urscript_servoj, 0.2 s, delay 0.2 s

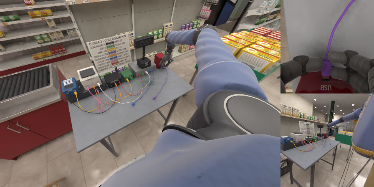R joints 88 58 -123 43 -59 26 -2, 785 -890 37, 7 4 -100, 8 100 4, 8, tips 0 -18 158, 15 10 159, -15 16 160. Torso joints 854. Base. Head -36 50. Camera 119 -57 785, 52 -38 -77, -59 -81 0
servoj([1.5431, 1.0052, -2.1486, 0.7571, -1.0383, 0.4543, -0.0302])
rq_move(242)
set_thumb([0.000, -0.018, 0.158])
set_index([0.015, 0.010, 0.159])
set_middle([-0.015, 0.016, 0.160])
set_torso([0.854])
set_base([0.000, 0.000, 0.0000])
set_head([-0.6296, 0.8677])

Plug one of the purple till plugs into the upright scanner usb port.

servoj([1.5321, 0.9787, -2.1532, 0.7118, -1.0399, 0.4771, -0.0399])
rq_move(255)
set_thumb([0.000, -0.005, 0.151])
set_index([0.015, 0.001, 0.154])
set_middle([-0.015, 0.004, 0.154])
set_base([0.000, 0.000, -0.0005])
